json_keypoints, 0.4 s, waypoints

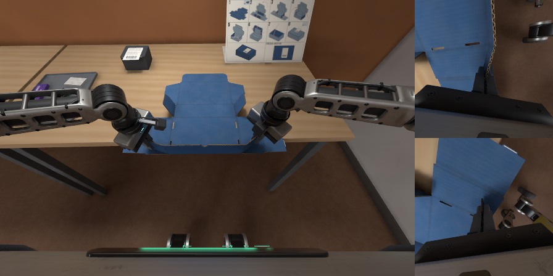R 415 -163 42, 10 7 -99, -77 -62 -12, 2. L 394 188 39, 13 -9 -99, -93 34 -15, 2. Base. Head 0 55. Camera 112 0 479, 57 0 -82, 0 -100 0
{"right": {"points": [403.0, -171.8, 161.2, 424.0, -156.5, 43.6, 406.8, -170.3, 40.8]}, "left": {"points": [378.2, 197.9, 157.9, 383.7, 191.4, 37.7, 404.4, 183.9, 41.1]}, "base": [0.0, 0.0, 0.000], "head": [0.001, 0.959]}

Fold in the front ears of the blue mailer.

{"right": {"points": [422.1, -125.2, 171.4, 436.6, -113.4, 52.5, 434.0, -133.3, 51.9]}, "left": {"points": [403.3, 174.4, 163.1, 413.0, 175.5, 43.1, 425.2, 159.8, 45.6]}, "head": [0.001, 0.957]}
